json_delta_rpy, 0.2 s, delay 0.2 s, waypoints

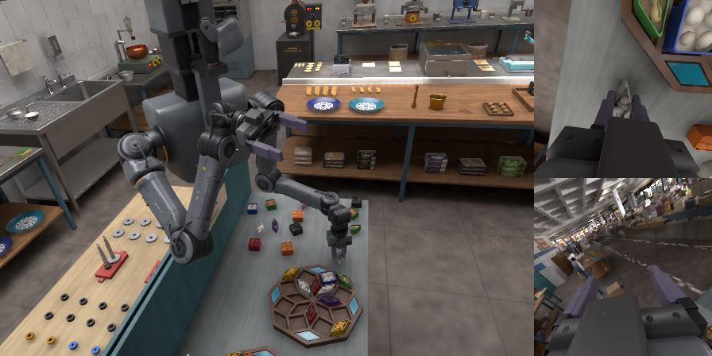R 502 -1 775, 95 30 -8, 27 -93 -26, 94. L 327 353 39, 0 0 -100, -55 -83 0, 30. Base. Camera 1066 -426 1143, -71 44 -55, 57 81 -8

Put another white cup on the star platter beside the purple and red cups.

{"right": {"position": {"x": 0.0, "y": -0.1, "z": 0.3}, "rotation": {"roll": 0.1, "pitch": 0.3, "yaw": -0.1}}, "left": {"position": {"x": 29.4, "y": -41.1, "z": 45.4}, "rotation": {"roll": 0.0, "pitch": -0.1, "yaw": 5.2}, "grip": 0.28}, "base": {"forward": 0.2, "left": 0.0, "turn_left": 0.0}}
